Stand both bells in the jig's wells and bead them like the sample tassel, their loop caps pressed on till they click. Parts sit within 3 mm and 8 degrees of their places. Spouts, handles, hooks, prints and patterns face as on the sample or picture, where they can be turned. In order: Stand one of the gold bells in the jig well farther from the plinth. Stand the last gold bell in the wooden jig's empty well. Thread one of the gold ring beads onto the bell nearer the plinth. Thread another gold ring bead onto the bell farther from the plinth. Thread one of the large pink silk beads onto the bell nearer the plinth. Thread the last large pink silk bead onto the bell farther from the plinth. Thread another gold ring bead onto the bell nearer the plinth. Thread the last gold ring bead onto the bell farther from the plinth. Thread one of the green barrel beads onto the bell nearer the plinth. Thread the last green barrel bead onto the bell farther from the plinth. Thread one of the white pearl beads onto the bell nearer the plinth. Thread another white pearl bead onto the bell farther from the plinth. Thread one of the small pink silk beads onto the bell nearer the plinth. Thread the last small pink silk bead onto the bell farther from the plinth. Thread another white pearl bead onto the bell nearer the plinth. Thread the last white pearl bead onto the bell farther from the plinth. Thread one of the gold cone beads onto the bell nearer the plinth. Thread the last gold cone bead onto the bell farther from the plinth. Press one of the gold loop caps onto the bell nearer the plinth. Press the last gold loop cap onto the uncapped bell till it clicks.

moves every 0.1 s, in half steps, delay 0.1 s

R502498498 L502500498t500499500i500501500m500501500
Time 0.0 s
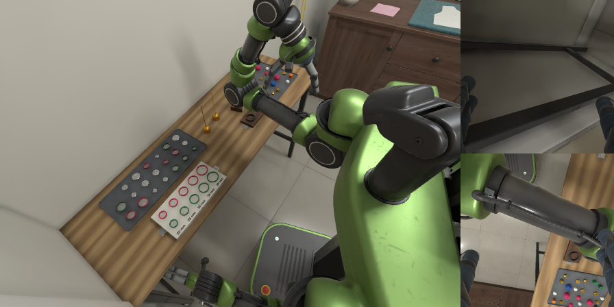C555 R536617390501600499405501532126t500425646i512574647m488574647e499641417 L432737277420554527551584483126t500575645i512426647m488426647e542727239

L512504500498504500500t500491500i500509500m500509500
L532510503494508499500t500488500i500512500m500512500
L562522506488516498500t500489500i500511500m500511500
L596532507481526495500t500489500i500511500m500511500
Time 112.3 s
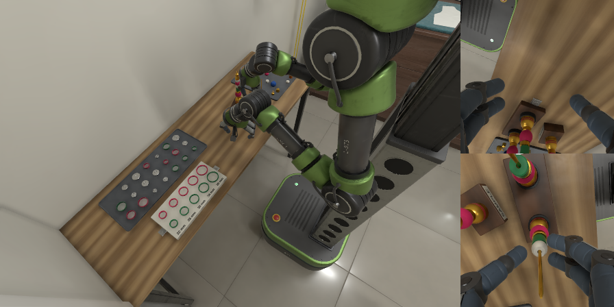C555 R508669436500600500572500431022t500480646i512519647m488519647e600645426 L495673394506596527403500524071t500545645i512457646m488457647e565640313

R502376525500506500500
R502386553500514500500
R504422592500526498500
R503460622500534500500
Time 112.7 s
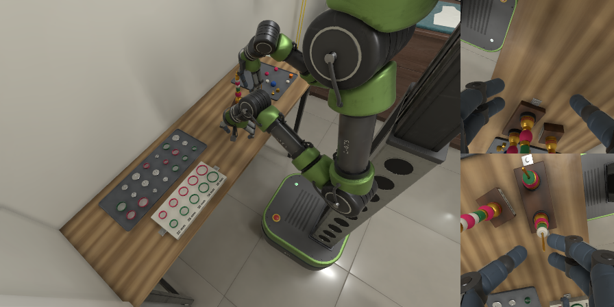C555 R508652439500600500570501429022t500480646i512519647m488519647e592644426 L495673394506596527403500524071t500545645i512457646m488457647e565640313

R502496642500538498500
R501520648500540500500
R501540646500544500500
R502554642500546500500
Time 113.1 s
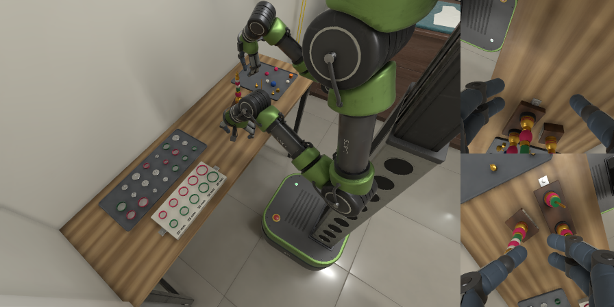C555 R507648458500600500556500417022t500480646i512519647m488519647e586642431 L495673394506596527403500524071t500545645i512457646m488457647e565640313

R502568638502548500500
R503576634502546500500
R503582632502544500500
R501584630502544500500
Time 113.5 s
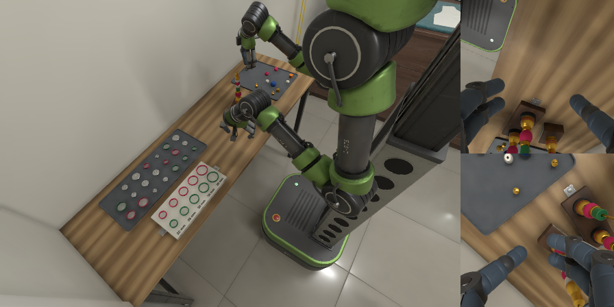C555 R507657480500600499534499406022t500480646i512519647m488519647e584642436 L495673394506596527403500524071t500545645i512457646m488457647e565640313

R502586628502544500500
R502586628502544500500
R502586628502544500500
R500586628502544500500
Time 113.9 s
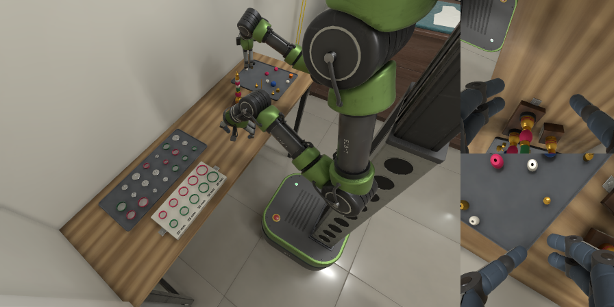C555 R507670499501600499512499401022t500480646i512519647m488519647e581640442 L495673394506596527403500524071t500545645i512457646m488457647e565640313

R500586628502542500500
R501584622502540500500
R502572604502536502500
R501554579502528502500
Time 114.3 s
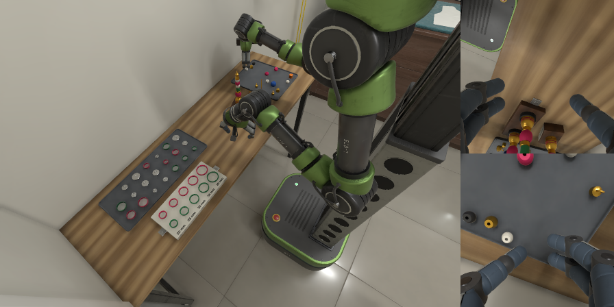C555 R507684519501600499489499401022t500480646i512519647m488519647e574635451 L495673394506596527403500524071t500545645i512457646m488457647e565640313

R500534549
R502516525502508500500
hold
R502500500502502500500
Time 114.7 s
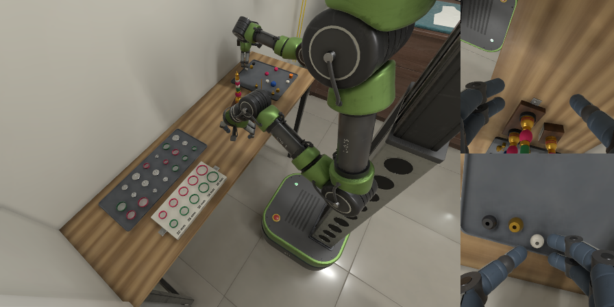C555 R507691529500600499477499403022t500480646i512519647m488519647e570631458 L495673394506596527403500524071t500545645i512457646m488457647e565640313

hold
hold
R500504498500504500500
R500510498500508500500
R500518500500514500500
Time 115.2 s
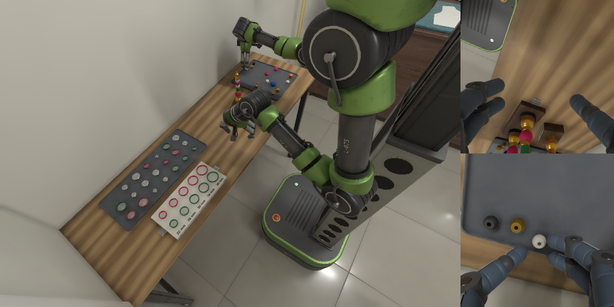C555 R508691530500600500476500403022t500480646i512519647m488519647e570631458 L495673394506596527403500524071t500545645i512457646m488457647e565640313

R500522500502516500500
R500526500
R500528498500508500500t500505500i500495500m500496500
R500522498i500494500m500495500
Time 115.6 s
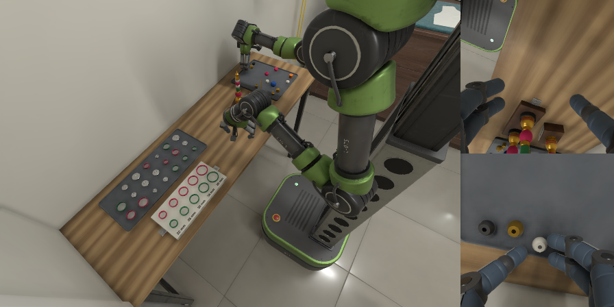C555 R507695530500600500469500405022t500480646i512519647m488519647e568630459 L495673394506596527403500524071t500545645i512457646m488457647e565640313

Rt500506500m500495500
R502506498t500506500i500494500m500495500
Rm500495500
Rt500502499i500498499m500499499
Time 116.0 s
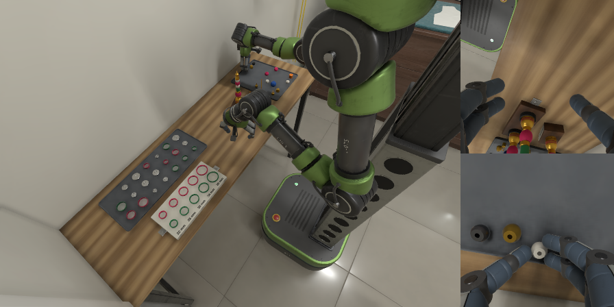C555 R507697530500600500468500405011t500486646i512514647m488514647e568630459 L495673394506596527403500524071t500545645i512457646m488457647e565640313

hold
hold
hold
R501478494
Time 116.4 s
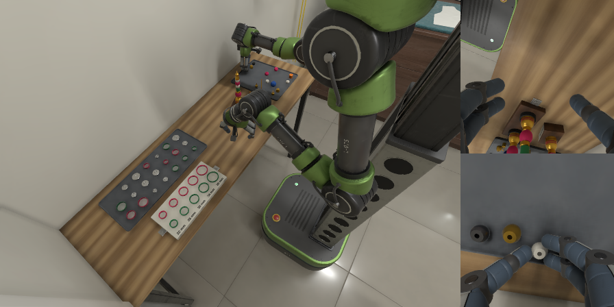C555 R507698530500600500468500405010t500486646i512513647m488514646e568630459 L495673394506596527403500524071t500545645i512457646m488457647e565640313

R505454485500498500500
R509432457502486500500
R516420424500472500500
R521418394500460500500
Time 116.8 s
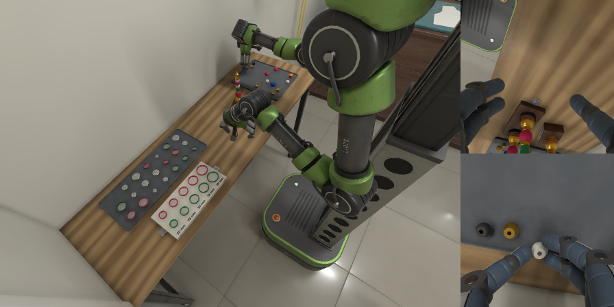C555 R508691527500600500471500404010t500486646i512513647m488514646e569631457 L495673394506596527403500524071t500545645i512457646m488457647e565640313

R524418376500454500500
R526422366500452500500
R526424364500450500500
R528426363500450498500
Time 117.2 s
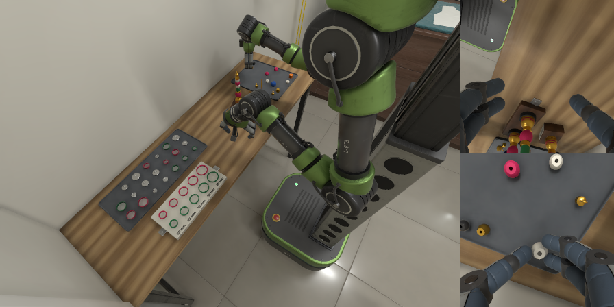C555 R511679509500600501493501400010t500486645i512513647m488514646e579639446 L495673394506596527403500524071t500545645i512457646m488457647e565640313

R528426363498450498500
R528426363498450498500
R528426363498450500500
R528426363498450500500
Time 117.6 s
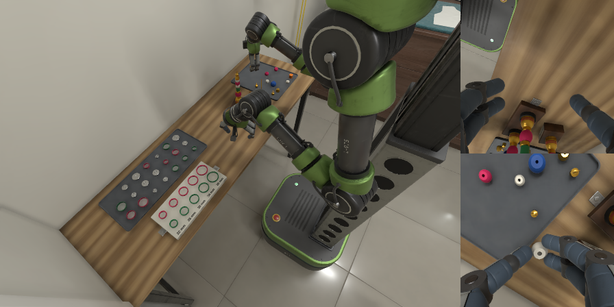C555 R515668488500600501520501402010t500486645i512513647m488514646e589643436 L495673394506596527403500524071t500545645i512457646m488457647e565640313

R526426362498450500500
R526426364498452500500
R525430368498454500500
R522440388498460500500
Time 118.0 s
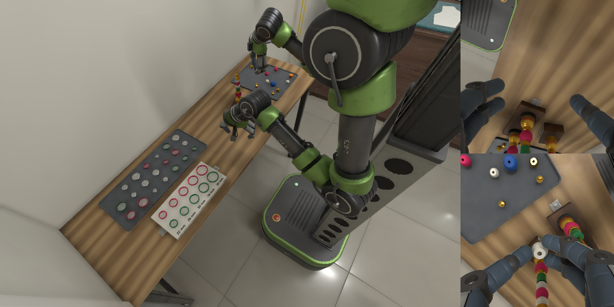C555 R518656467500600501544501410010t500486645i512513647m488514646e596644430 L495673394506596527403500524071t500545645i512457646m488457647e565640313

R518454412498468500500
R513470445
R507484471500488500500
hold
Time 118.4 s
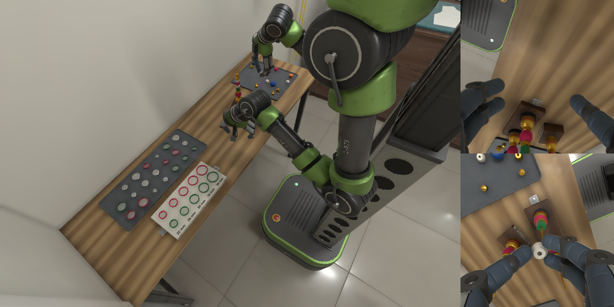C555 R521650454500600500558501419010t500486645i512513647m488514646e599645428 L495673394506596527403500524071t500545645i512457646m488457647e565640313

R501498494500498500500
hold
R502500498
R502502500
R502512500
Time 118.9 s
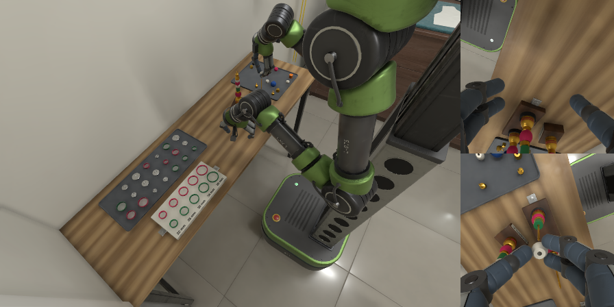C555 R521649453500600500559500419010t500486645i512513647m488514646e599645428 L495673394506596527403500524071t500545645i512457646m488457647e565640313

R502526500498500500500
R502532498
R502534498
R502540498
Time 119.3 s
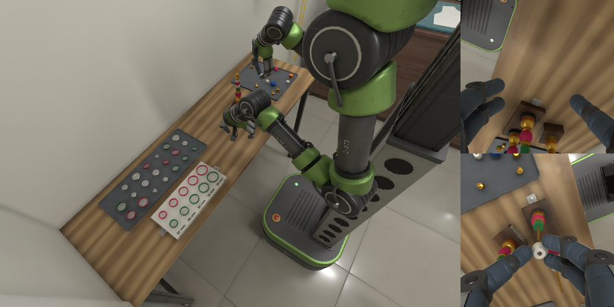C555 R521652454500600500559500419010t500486646i512513647m488514646e601645427 L495673394506596527403500524071t500545645i512457646m488457647e565640313

R502550500
R500566500
R502580500
R502576498
